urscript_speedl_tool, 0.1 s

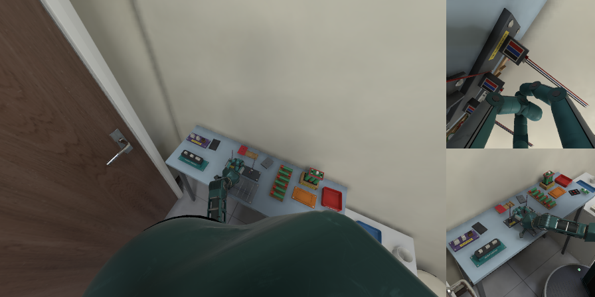R 89 759 444, 47 15 87, -2 -98 18, 8, tips 0 21 119, 6 4 150, -7 4 150. Base. Head -35 55. Camera 824, 0 82 57, 100 0 0

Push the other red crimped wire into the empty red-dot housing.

speedl(in_tool([-0.027, 0.039, -0.098, 0.05, 0.08, -0.09]), a=5)
rq_move(255)
set_thumb([0.000, -0.003, -0.012])
set_index([0.000, 0.000, 0.000])
set_middle([0.000, 0.000, 0.000])
set_base([0.000, 0.000, 0.00])
set_head([0.00, 0.00])
